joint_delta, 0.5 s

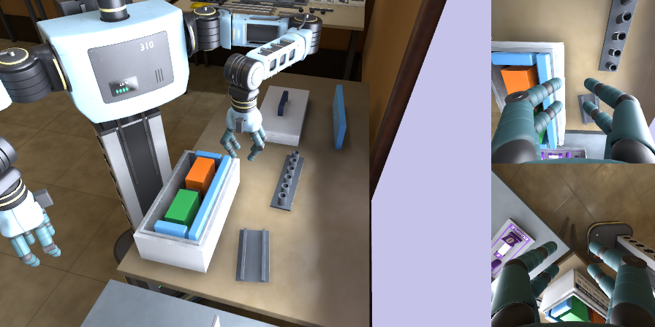R joints 81 88 -78 127 92 -93 -137, 363 -338 189, 0 0 -100, -100 6 0, 41, tips 19 -29 131, 19 29 131, -19 29 131, -19 -29 131. L joints 88 53 -86 128 -89 92 115, 365 150 184, 0 -1 -100, 77 64 -1, 28, tips 18 22 131, 19 -22 131, -19 -23 131, -19 22 131. Torso joints 708. Base. Camera 901 -250 735, -60 45 -66, 60 80 0

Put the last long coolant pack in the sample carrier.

R500499500499499499501500i500500500m500500500r500500500 L478810521557507496259501t500500500i500500500m500500500r500500500 B500500500
